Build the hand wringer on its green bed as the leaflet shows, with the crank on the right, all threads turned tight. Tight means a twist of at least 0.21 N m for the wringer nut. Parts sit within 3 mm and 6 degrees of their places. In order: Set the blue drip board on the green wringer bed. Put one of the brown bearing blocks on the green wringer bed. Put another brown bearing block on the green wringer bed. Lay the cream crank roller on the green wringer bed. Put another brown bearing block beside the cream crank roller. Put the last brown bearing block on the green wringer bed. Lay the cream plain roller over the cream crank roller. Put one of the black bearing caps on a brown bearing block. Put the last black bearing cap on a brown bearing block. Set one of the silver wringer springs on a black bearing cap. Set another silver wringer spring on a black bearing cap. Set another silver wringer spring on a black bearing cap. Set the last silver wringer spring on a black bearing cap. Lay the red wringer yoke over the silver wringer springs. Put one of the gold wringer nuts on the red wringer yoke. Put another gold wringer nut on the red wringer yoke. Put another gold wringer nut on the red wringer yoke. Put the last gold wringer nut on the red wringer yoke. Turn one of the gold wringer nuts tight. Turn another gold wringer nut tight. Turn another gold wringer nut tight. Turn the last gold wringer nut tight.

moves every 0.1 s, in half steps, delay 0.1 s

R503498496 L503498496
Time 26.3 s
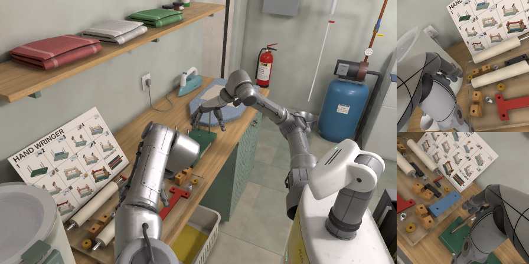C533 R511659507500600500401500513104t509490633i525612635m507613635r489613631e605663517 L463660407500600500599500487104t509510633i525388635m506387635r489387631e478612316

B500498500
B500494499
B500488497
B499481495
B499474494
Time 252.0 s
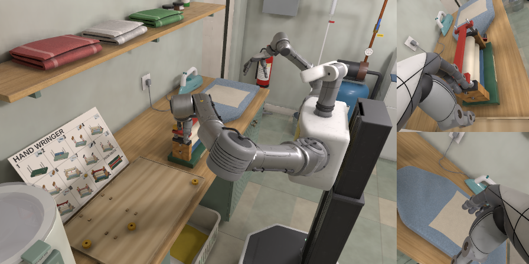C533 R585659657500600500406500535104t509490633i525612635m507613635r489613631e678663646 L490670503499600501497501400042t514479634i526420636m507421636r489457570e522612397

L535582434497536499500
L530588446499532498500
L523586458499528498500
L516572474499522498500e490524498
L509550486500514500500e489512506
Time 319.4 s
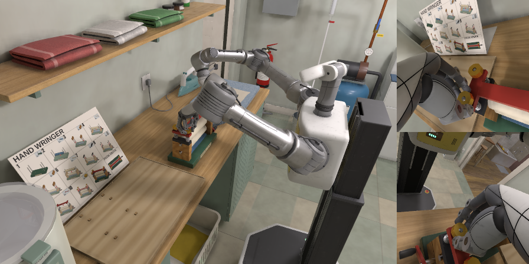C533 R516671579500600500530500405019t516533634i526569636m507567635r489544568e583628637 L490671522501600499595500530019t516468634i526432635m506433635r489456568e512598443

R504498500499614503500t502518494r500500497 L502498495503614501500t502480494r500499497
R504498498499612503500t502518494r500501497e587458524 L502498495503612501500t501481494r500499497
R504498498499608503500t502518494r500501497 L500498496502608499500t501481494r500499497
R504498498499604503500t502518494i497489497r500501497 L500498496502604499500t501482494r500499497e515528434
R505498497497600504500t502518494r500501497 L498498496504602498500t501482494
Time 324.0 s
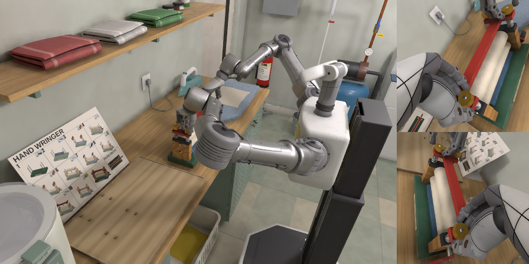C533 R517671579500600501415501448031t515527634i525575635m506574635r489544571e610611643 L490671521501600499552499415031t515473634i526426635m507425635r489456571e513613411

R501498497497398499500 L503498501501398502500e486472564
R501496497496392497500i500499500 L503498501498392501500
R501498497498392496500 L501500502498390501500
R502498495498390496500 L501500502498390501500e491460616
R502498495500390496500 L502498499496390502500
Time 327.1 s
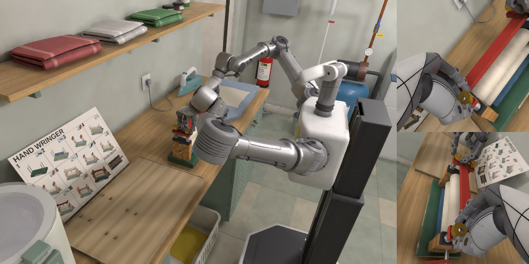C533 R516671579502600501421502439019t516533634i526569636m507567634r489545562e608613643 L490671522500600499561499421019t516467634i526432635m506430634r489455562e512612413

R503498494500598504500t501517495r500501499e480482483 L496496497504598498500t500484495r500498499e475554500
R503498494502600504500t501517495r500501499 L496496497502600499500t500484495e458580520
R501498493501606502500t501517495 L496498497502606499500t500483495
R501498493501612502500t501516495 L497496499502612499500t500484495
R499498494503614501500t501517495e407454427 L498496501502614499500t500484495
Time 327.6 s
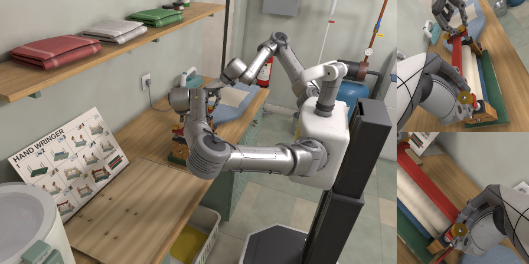C533 R517671579501600499403501524019t516533634i526569636m507567635r489546560e603607638 L490672521500600499477499403019t516467634i526431635m506430634r489453560e507625414

R499498494502612499500t501517495 L498496501501614497500t500484495
R499496494502612499500t501517495m500494498e416444400 L499496503499614498500t500484495e466526617
R499496494504608498500t501518494 L501496502499608498500t499485495e477508616
R499496494504584500500t501518494 L503496501498586501500t499485495
R499496494504556500500t501518495 L503496501498558501500t499485495e494496566
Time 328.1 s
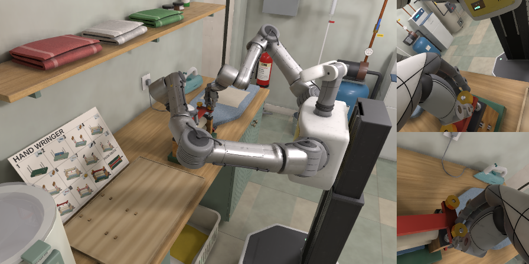C533 R517671579500600499467501594019t516533634i525569636m507567635r489546560e583595618 L489671521500600501406500466019t516466634i526431635m506430635r489453560e498633438

R500496496503528501500t501517495 L503496501498528501500t499485495
Rt501517495 L503496501t499484495
R498496496500502500500t501517494i499489496 Lt499485495
Rt501517494 L503496501500502500500t499485495
Rt501517495 Lt499485495
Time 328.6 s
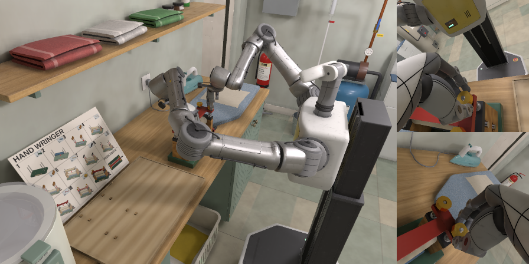C533 R517671578500600500492500600019t516533634i526569636m507567635r489546560e578593612 L489671522500600500400500492019t516466634i526431635m506430635r489453560e498633446

Rt501516495 Lt498484495
R498496496500498500500t501512497i498492498m500495498 L503496501500498500500t499489497i499505499m500506498
R498498496500488500500t500503499i499498499m500499499 L502498499500488500500t500497499i500501499m500502499
R498498496500474500500t500499500i500501500m500501500 L502498499500474500500t500501500i500499500m500499500
R499498498500450500500 L502498499500450500500
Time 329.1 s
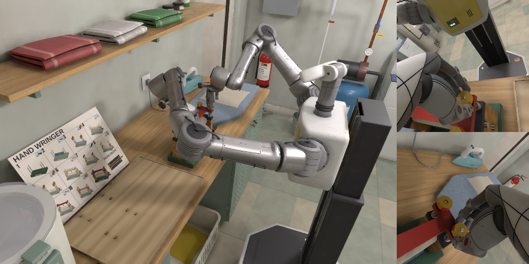C533 R517671578501600500487500599020t516532634i526570636m507568635r489546560e578593613 L489671522500600500401500487021t516467634i526431635m506429635r489453560e498633445

R499498498498428501500t500499500e539518552 L502498499500428500500t500501500i500499500m500499500
R502498499498408501500i500501500m500500499 L504498498500408500500i500499500m500499500
R504498500498396501500t500497500i500504500m500502499 L504498498501396502500t500502500i500498500m500498500e528474402
R507500501498392501500t499496500m500503500 L503498496503392501500
R505498502499392503500m500503500e582546574 L504496498503392501500m500499500e542458412
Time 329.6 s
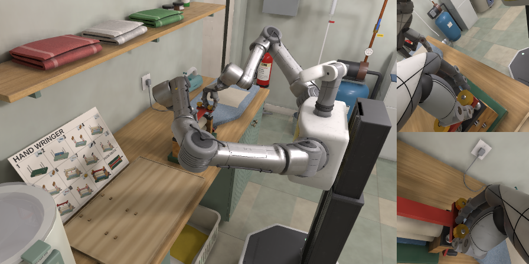C533 R516671578501600501424501565027t515529634i526573636m507571635r489546560e590599627 L489672522500600498435499424025t515469634i526428635m506427635r489453560e501629428

R504498503498392501500t500499500m500501500 L504498498503390501500t500502500r500501502
R504498503498392501500m500501500r500499503 L504496498503392501500r500502503
R502498504496394502500r500498505 L504498498503394501500t500502500r500502506
R499498503496396502500r500499506 L504498500503398501500i499499500m501499500r500502507
R499498503496402500500i499500500r500499506 L504498500504402503500r500501506
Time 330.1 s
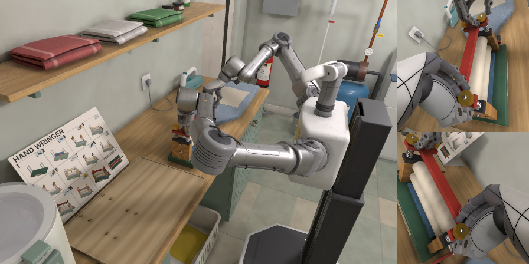C533 R517671578501600502403501475030t515527634i526574636m507574635r489545564e608609641 L490671521501600498525498403028t515472634i526427635m506427635r489455565e511617411

R498498501497406499500r500499505e480542513 L504498498502404504500t500501500r500501504e497480524
R499498498497402499500r500499504e455562513 L504500498501400502500r500500503
R501498497497396499500 L504498503499396503500
R501498497496392497500 L502498504498392501500r500500501e481464593
R501498497498392496500r500500501 L501498502498392501500
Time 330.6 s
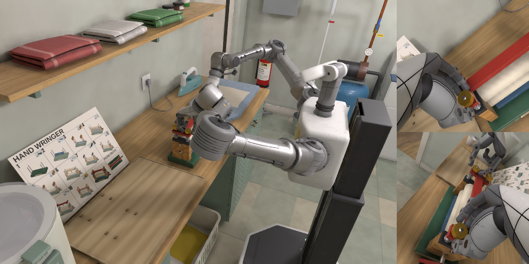C533 R516671579499600501459501409030t515527634i525574636m507574635r489543571e603619644 L490671522501600500591499459030t515473634i525426635m507426635r489456571e510611418

R502498495498390496500 L502498499496392502500
R502498495501390497500e398534452 L501498497496392502500e498466616
R502498495501410497500 L502496499496410502500
R502496495501434497500 L504496498496434502500
R504496495501462497500 L504496498496462502500
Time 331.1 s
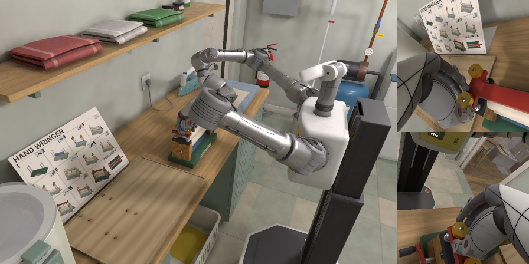C533 R516672579499600500544500410030t515527634i525574636m507574635r489543571e582628636 L490672522501600501590499543030t515473634i525426635m507426635r489456571e509602443

hold
hold
hold
Ri500499500 Li500499500
R501498497t500503500i500495500m500496500 Lt500497500i500503500m500503500
R501498497502502499500t501507500i500492499m500493500 L502500499500502500500t501494500i500506500m500507500
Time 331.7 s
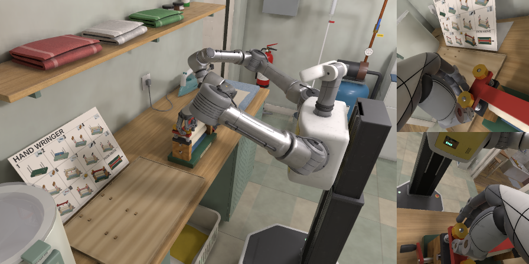C533 R516671579500600500553500416030t515527634i525574636m507574635r489543571e577629633 L490671522500600500585500553030t515473634i525426635m507426635r489456571e509601449

R501498497502504499500t502510500i500494499m500490500 L504498498500504500500t501491500i500510500m500510500
R504498498500506500500t501503500i500499500m500495500 L503498496500506500500t500499500i501500500m499500500
R504498498500512500500t500504498i499497499m500498498r500500499 L503498496500512500500t500493498i500501499m499501498r500500498
R502498499500530500500t501510496i499494498m500496497r500500497e520492512 L504500498500528500500t501486496i499504498m499504497r500500497
R502498499500550500500t501513496i499493498 L501498497500550500500t501484495i498507498m500506497r500500497
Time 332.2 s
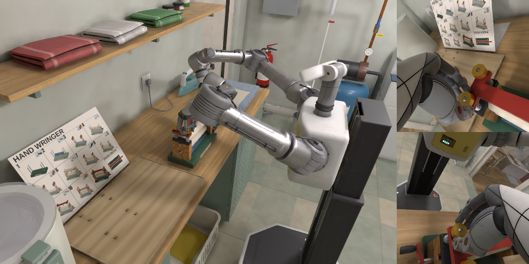C533 R516671578500600501549500413022t515530634i526570635m507569636r489543571e578629634 L490671522500600500587500549022t515469634i526430635m506430635r489456571e509602447

R504496498500576500500t501512497m500494498r500500497 L501498497500576500500t501487496i499506498m500505498r500500497e497520425
R504496498501598502500t501513496i499493498m499493497r500500497 L500498496502598499500t501486496i499507498m500505498r500500497
R504496498499610503500t501515496i499492498r500500497e594464537 L502498495502610499500t501486495r500500497
R504498498499612503500t501516496m499493497r500500497 L502498495503612501500t501484495i499508498m500507498r500500497
R504496498499610503500t501517496i498491498m500493498r500501497 L500498496503610501500t501485495r500499497e514540402
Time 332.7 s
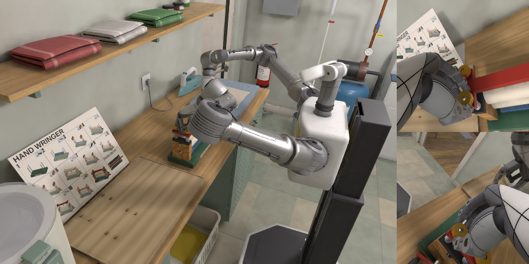C533 R516672579501600501481502402020t516532633i526568635m506568634r489544566e595623642 L490672522501600499598499481019t516467633i526431635m506432634r489456566e509608428

R504496498499606503500t501517495r500501497 L500498496504606498500t501485496r500499497
R503498496500602504500t501517495r500501497 L498498496504602498500t501485496r500499497
R504498495500598504500t501516495i498490497 L499498498504600498500t500485496
R504498495499598503500t501516495r500501498 L499498498502598499500t500485496r500499498
R502498495501598502500t501516495 L499498498502598499500t500485496r499498499e479542507
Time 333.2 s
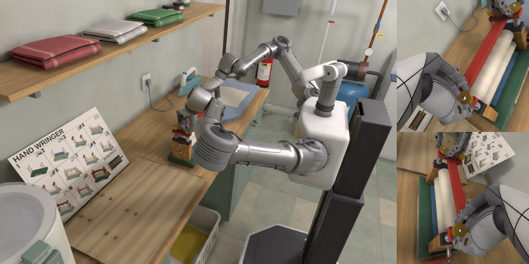C533 R517671579501600501410502457019t516533634i526569636m506567635r489545562e609613643 L490672522500600499543499410019t516466633i526431635m506432634r489455561e512615411

R502498495501600502500t501516495r500502499 L499498498502600499500t500485496
R501498493501604502500t501516495e433468458 L499498498502604499500t500485495
R502498495503610501500t501516495 L499498498501610497500t500485495
R499498494503612501500t500516495 L500498500501614497500t500485495
R499496494504612500500t500516495e406456416 L500498500501614497500t500486495
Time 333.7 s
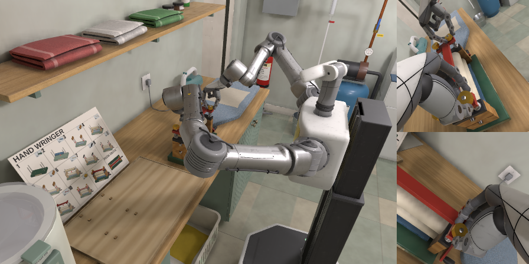C533 R517671579501600499411501545019t516533634i526569636m506567635r489547560e597607636 L490672521499600499456499410019t516466634i526430635m506431634r488453560e504626418

R500496496504614500500t500517495 L501498502499614498500t500486495i498509497e466530617
R500496496504606498500t500517494 L503498501497606499500t500486495e480506612
R500496496504580498500t500517495e447470429 L503496501497582499500t500486496
R500496496503552501500t500517495e471466441 L503496501497552499500t500486496
R500496496503526501500t500517495 L504496498498526501500t500486496
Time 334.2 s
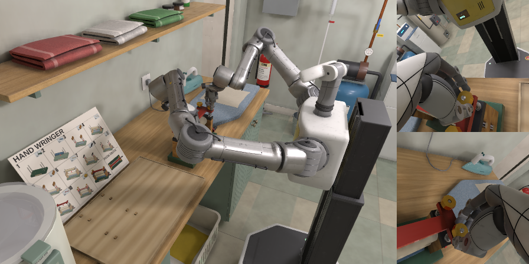C533 R517671578501600499481501598019t516533634i526568635m506567635r489547560e579597617 L489672522500600501402500481019t516466633i526431635m506431634r488453560e498632442

Rt500516495 Lt500486496i499508498
Rt500516495 Lt499490498i499506499m501505499
Rt500516495 Lt499489497
Rt500516495 Lt499490497
Rt500514495i498491497 L502498499t499491497i499505498m500504498
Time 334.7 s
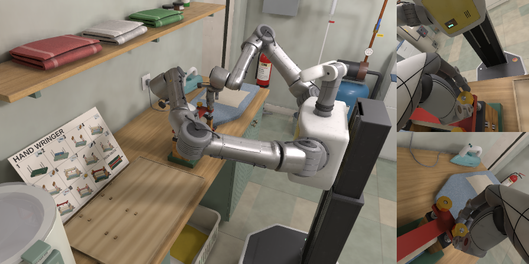C533 R517671578500600500492500600019t516533634i526568635m506568635r489547560e577594613 L490671522500600500400500492019t516467634i526431635m506431635r488453560e498632446

R501496497500492500500t500506498i499496499m500497499 L502498499500494500500t500496499i499502499m500502499
R501498497500482500500t500499500i500501500m500501500 L501498497500482500500t500500501i500499500m499500500
R501498497500460500500 L501498497500460500500t500501500m500499500
R501498497500438500500i500501500m500501500 L501500497500438500500e509492443
R501498497498416501500t500499500e549522560 L503500496500416500500t500501499i500499500m500499500
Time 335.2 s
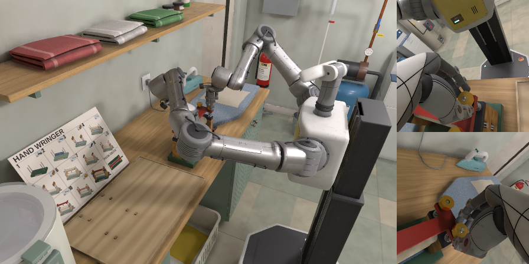C533 R517671578501600501478500598022t515531634i526570636m506570635r489547560e579595615 L490671522500600499402500479022t515468635i526429635m506430635r488453560e498632442

R504498498498402501500t500498500i500502500m500501500 L503498496500402500500t500502500i500498500m500498500
R504498500498396501500t499496500i500504500m500503500 L504496498503396501500t499503500i500496500m500497500
R505498502498394501500m500503499 L502498499503392501500i500498500m500497499e538464408
R504498503498394501500t500499500m500503499 L504498498503392501500m500498500
R504498503498392501500i500501500m501501500r500498504e576540555 L504498498503392501500t500501500r500502505
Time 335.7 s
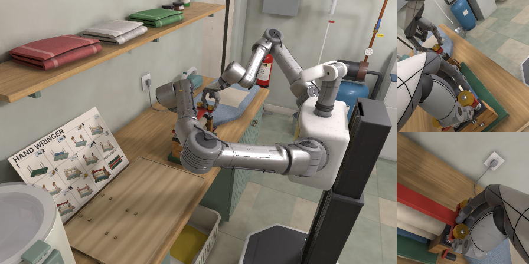C533 R516671578501600501413501549029t515528634i526573636m506573635r489547560e596603633 L489672522500600498451498413029t515471634i526426635m506426635r488453560e504625420

R502500504497394499500t500500501r500499505 L505498497504394503500t500501500r500501505
R501500502496396500500t500499500r500499505 L504498498504398503500m501500500r501501506
R499498503496400500500r500499505 L504498500504400503500r501501506
R499496503496402502500r500498505e498528513 L504500500503402501500
R498496501496402500500r500498504e470556516 L504500500501402502500r500502504
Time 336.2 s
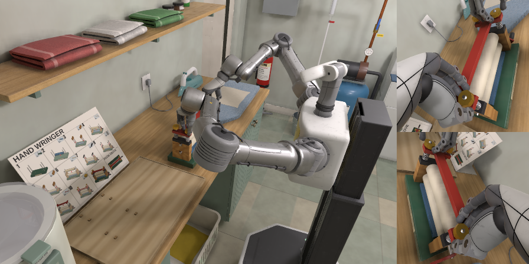C533 R517672578501600502409502459030t515527634i526574636m507574635r489545566e609610642 L490672521501600499541499409030t515472634i526426635m507425635r489455567e512614411

R499498498497398499500r500499503 L503500501499398503500r500501502
R500500500496394497500 L502498504499394503500e486462584
R501498497498392496500 L501498502499392503500
R502498495498392496500 L500498500498392501500
R502498495499392498500 L502498499498392501500e493466616
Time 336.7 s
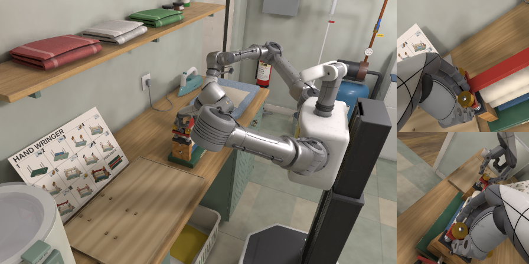C533 R516672579500600501477501403031t515527634i526574636m507574635r489543571e597623642 L490672522501600501597499476030t515472634i526426635m507426635r489457571e510606426

R502498495499404498500 L504498498496404502500
R502496495500428496500 L504496498496428502500i500499500
R503496496500456496500 L504498498496456502500
R503498496501480497500 L504498498496480502500
L504498498
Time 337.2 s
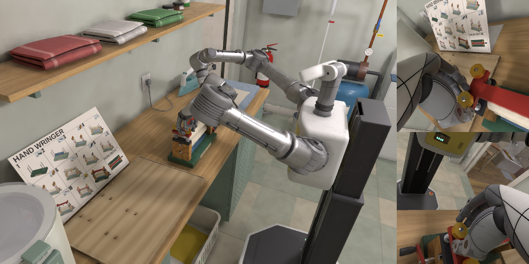C533 R516671579500600500547500412031t515527634i526574636m507574635r489543571e579630635 L490672522500600501588499547030t515472634i526426635m507426635r489457571e510600446

R503498496
hold
hold
Ri500498500m500498500 Li500501500m500501500
Rt501504501i500494500m500495500 L501498497502502499500t501496500i500505500m500504500
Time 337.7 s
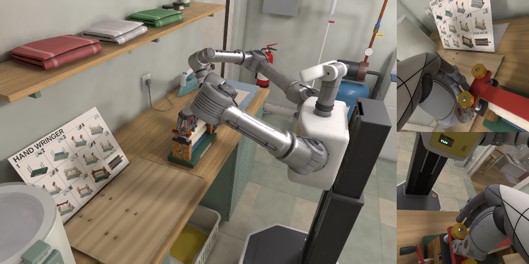C533 R516671579501600500549500413031t515527634i526574636m507574635r489543571e578630634 L490672522500600500587500549030t515472634i526425635m507426635r489457571e510600448

R504498498501502502500t501507501i500491500m500492500 Lt501493500i500508500m500508500
R504498498501504502500t502510500i500494500m500495500 L501498497500504500500t502490500i500510500m500510500
R502498499500506500500t500501500i500499500m500495500e502494499 L502498499500506500500t500498499i499500499m500500499
R502500499500512500500t501506498i499496499m500498499 L502500499500512500500t500491497i499501498m499501498r500500498
R502500499500528500500t501513496i499492497m500494497r500501498 L501500497500528500500t501484494i498504497m499504496r500500497
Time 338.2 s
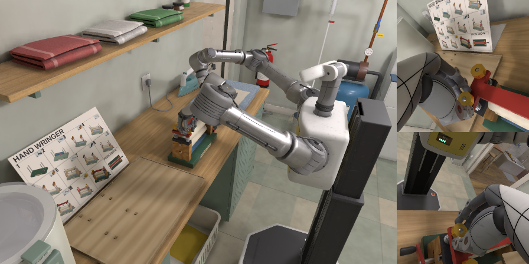C533 R516671579500600500546500411022t515530635i526569636m507568636r489543571e579629634 L490671522500600500589500546022t515470634i526431635m507431635r489457571e510600447

R502498499500548500500t502520494i498489497m500491496r500500497 L501498497500548500500t501483495i499506498r500500497e497510456
R502498499500576500500t502520494r500500497 L501498497500574500500t501483495i499507498m500506498r500500497
R504498498501598502500t502520494i498490497m499491496r500500497e581474539 L500498496502596499500t501484496r500500497
R504498498501608502500t502519494r500500497 L502498495502608499500t501484496i499507499r500500497
R504498498499610503500t502519494r500500497 L502498495503610501500t501484496r500500497e511542392
